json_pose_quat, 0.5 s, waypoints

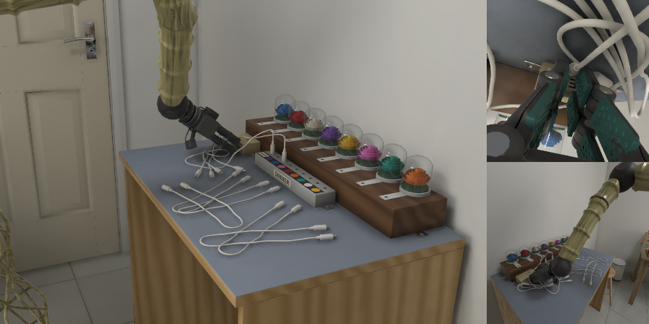R 799 189 34, 75 25 -62, -31 95 1, 11. Base. Camera 460 -1414 591, 22 91 -35, 97 -23 1
{"arm": {"position": [0.799, 0.189, 0.034], "rotation": [0.432, -0.139, 0.888, 0.071], "gripper": 0.011}, "base": [0.000, 0.000, 0.000]}

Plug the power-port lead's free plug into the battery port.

{"arm": {"position": [0.803, 0.193, 0.073], "rotation": [0.369, -0.062, 0.927, 0.028], "gripper": 0.000}}
